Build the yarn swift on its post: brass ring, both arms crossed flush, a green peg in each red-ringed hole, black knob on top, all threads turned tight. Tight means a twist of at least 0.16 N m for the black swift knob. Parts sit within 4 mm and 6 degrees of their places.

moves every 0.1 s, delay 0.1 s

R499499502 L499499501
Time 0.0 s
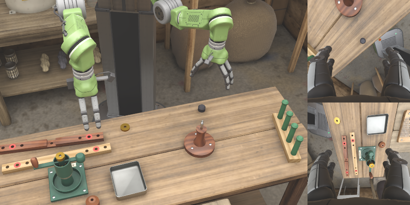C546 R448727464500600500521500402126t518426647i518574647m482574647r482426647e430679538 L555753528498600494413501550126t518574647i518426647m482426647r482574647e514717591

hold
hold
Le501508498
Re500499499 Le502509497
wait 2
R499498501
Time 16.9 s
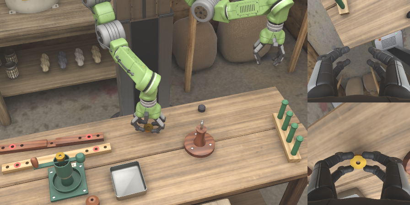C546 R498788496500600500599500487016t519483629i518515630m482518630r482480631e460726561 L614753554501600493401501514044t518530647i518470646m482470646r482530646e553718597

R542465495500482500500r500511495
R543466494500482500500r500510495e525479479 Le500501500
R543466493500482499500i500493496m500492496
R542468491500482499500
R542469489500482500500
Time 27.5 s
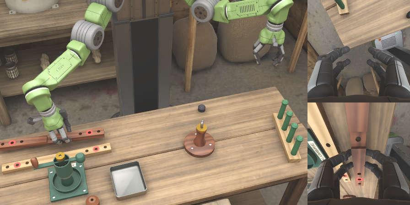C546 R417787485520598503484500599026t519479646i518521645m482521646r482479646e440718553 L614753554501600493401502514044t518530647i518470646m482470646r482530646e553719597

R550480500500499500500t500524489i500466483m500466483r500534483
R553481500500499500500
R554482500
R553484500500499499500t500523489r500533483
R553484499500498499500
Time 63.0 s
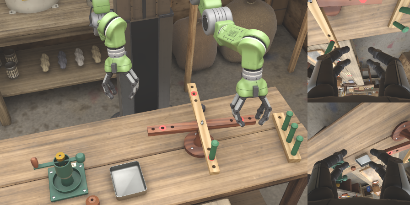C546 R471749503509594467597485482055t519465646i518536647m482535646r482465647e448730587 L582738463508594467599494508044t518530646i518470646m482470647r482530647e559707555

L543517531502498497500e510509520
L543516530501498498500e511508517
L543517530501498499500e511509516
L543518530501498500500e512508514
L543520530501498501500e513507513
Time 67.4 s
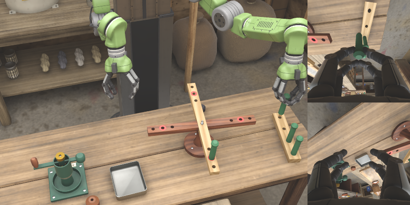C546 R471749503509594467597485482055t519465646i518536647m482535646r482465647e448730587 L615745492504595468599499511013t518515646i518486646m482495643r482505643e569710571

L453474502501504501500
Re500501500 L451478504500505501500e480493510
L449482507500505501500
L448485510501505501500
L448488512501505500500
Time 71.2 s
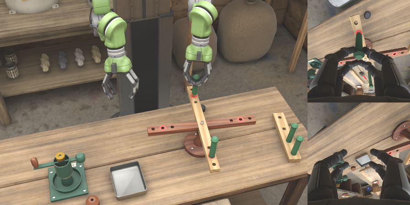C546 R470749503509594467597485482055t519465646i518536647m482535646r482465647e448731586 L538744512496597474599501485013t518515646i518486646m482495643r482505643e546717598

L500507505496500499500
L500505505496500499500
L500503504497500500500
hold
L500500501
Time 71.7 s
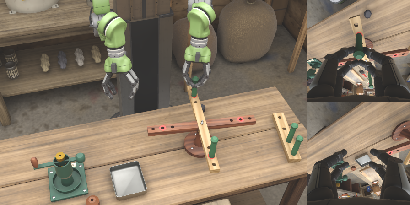C546 R470749503509594467597485482055t519465646i518536647m482535646r482465647e448731586 L538747514496595469599499485013t518515646i518486646m482495643r482505643e547720603

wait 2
Lt500487495i500517494m500511495r500489495
Lt500496498i500506498m500504498r500496498
Lt500501500i500499500m500499500r500501500
Lt500502500m500499500r500501500
Lt500502500i500498500m500498500r500502500
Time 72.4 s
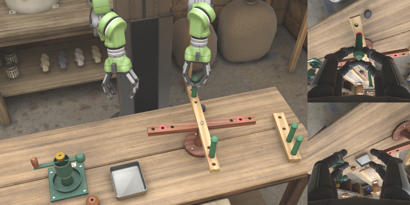C546 R470749503509594467597485482055t519465646i518536647m482535646r482465647e448731586 L538747514496595469599499485016t518516646i518484647m482493644r482507644e547720603

Lt500502500i500498500m500498500r500502500
Lt500505500i500494500m500492501r500508501
Lt500511500i500489500m500484502r500516502
Lt500511500i500488500m500481502r500519502
Lm500485502r500515502
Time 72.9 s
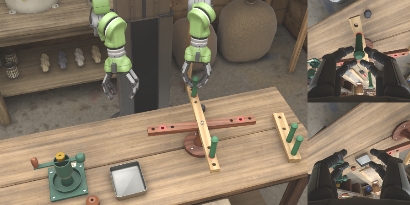C546 R470749503509594467597485482055t519465646i518536647m482535646r482465647e448731586 L538747514496595469599499485032t518525647i518477647m482483645r482517645e547720603

Lm500491501r500509501
hold
Lm500498500r500502500
R497500498500501499500 L500496501
R493500493500503499500 L500491501m500499500r500501500
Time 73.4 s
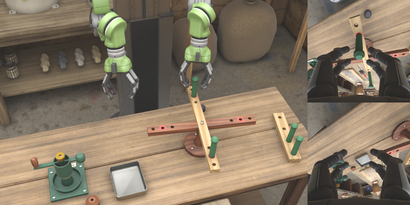C546 R470749502509594467597484482055t519465646i518536647m482535646r482465647e448731586 L538747514496595469599499485044t518530646i518470647m482471647r482529647e547720602

R486499485500506499500 L500484500
R480500477501508499500 L500478500
R478500474500509500500 L503475499
R480499476500509501500 L508476497499499499500
R485499484500507501500 L519482493499498499500
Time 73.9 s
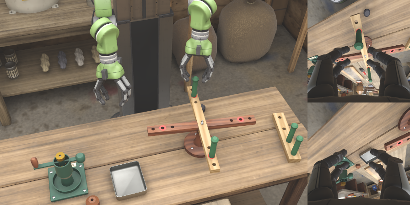C546 R461750492506594467594483470055t519465646i518536647m482535646r482465647e451731576 L539737513496595469599499486044t518530646i518470647m482470647r482530647e546715599

R492499492499504501500 L531489490499498498500
R497500498 L541497486498497497500
L547504483498496496500
L548509482499495495500
L548511482499495495500
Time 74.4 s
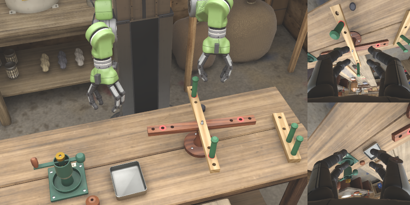C546 R458749488503594466592484465055t519465646i518536647m482535646r482465647e451732575 L558734506502594467599494491044t518530646i518470647m482470647r482530647e548714591

L549512482500496495500e509502481
L548513482500496495500e511500481
R500499501 L548514482500495496500e512500480
L548515483500495497500
L548515483500496498500
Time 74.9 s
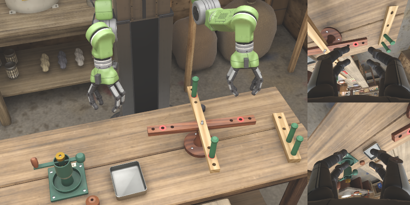C546 R458749488503594466592484465055t519465646i518536647m482535646r482465647e451732575 L585741495511594468599488499044t518530646i518470647m482470647r482530647e555715580

L547516482499497500500
L547517482499497501500
L547517482498497502500
L547518483497497503500
L546520484497497505500
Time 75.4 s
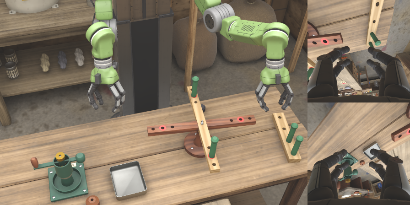C546 R458749488503594466592484465055t519465646i518536647m482535646r482465647e451732575 L611751486511594468599490505044t518530646i518470647m482470647r482530647e567714568

L541522485496498506500
L535523487496498505500
L522525492497499503500
L509525497498499501500
L501524499
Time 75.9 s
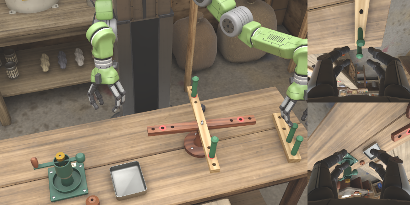C546 R458749488503594466592484465055t519465646i518536647m482535646r482465647e451732575 L629764479503593464600500508044t518530646i518470647m482470647r482530647e578712561

L498522500
L498516501
L499510501
hold
L499500500
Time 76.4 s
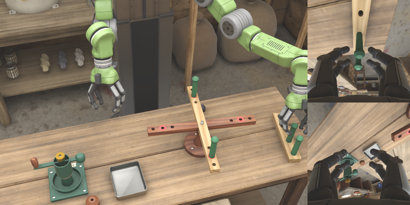C546 R458749488503594466592484465055t519465646i518536647m482535646r482465647e451732575 L629773479503593464600500508044t518530646i518470647m482470647r482530647e578715562

hold
hold
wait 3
L499498501
hold
hold
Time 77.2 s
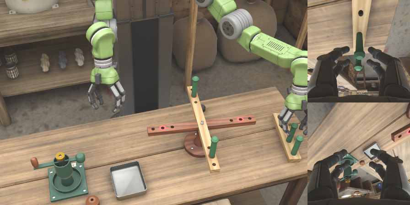C546 R458749488503594466592484465055t519465646i518536647m482535646r482465647e451732575 L629772479504593464600499508044t518530646i518470647m482470647r482530647e578715562

hold
L500500501t500495500i500506500m500506500r500494500
L500500501500501501500t500489500i500511500m500511500r500489500
L500500501t500488500i500512500m500512500r500488500
L500499501500500500500t500488500i500512500m500512500r500488500
Lt500489500i500512500m500511500r500489500
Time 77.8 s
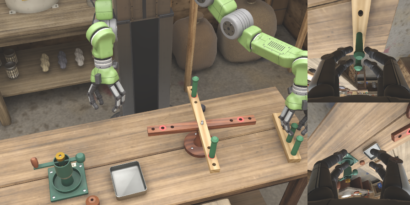C546 R458749488503594466592484465055t519465646i518536647m482535646r482465647e451732575 L629773479503593464600500508020t518517647i518481647m482482647r482518647e578714561

Lt500496499i500506498m500506498r500494498
Lt500492496i500514494m500513494r500487494
Lt500486492i500522488m500518490r500482490
Lt500485493m500516492r500484492
Lt500483493i500522490m500513494r500487494
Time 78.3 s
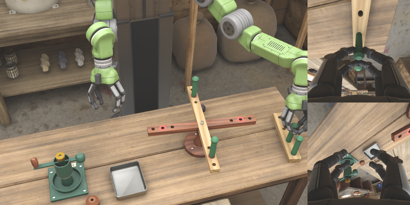C546 R458749488503594466592484465055t519465646i518536647m482535646r482465647e451732575 L629773479503593464600500508013t518515646i518485646m482494642r482506642e578714561

L499495501
L499490501t500484493
L499483501
L497477500
L487473496500501500500
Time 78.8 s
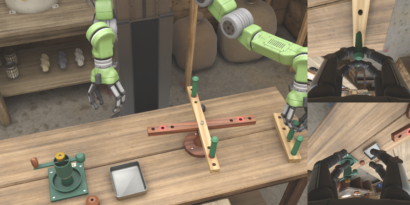C546 R458749488503594466592484465055t519465646i518536647m482535646r482465647e451732575 L629766479503593464600500508013t518514646i518485646m482494643r482506643e578713561

L475472492500503500500
L463472489500504500500
L455473488501504500500
L452475489501504500500
L451477490500505501500
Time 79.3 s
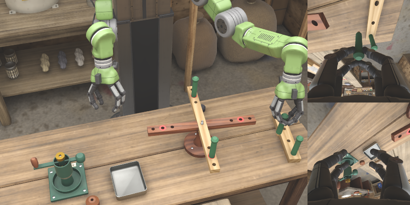C546 R458749488503594466592484465055t519465646i518536647m482535646r482465647e451732575 L609752473501593464600499502013t518514646i518485646m482494643r482506643e570712560

L449480492500505501500e482495498
Re500499500 L449481493500505500500e481494499
L449482495500505500500
L448483497500506501500
L447484498500506501500
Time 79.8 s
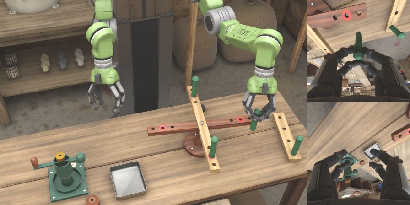C546 R458749488503594466592484465055t519465646i518536647m482535646r482465647e451731575 L581742469498593464600499492013t518514646i518485646m482494643r482506643e560710561

L447486499501505501500
L447487500500505500500
L447488502500506500500
L446490504500506501500
L446491506500505501500
